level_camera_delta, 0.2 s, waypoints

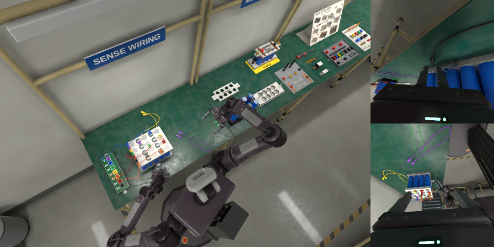R 238 1275 587, -57 74 -35, 53 0 -85, 110. L -49 1519 359, 15 72 68, -98 -1 22, 21. Base. Camera 1560, 6 91 42, 100 -7 0

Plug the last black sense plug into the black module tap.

R500500500500500500500 L500522500500500500479
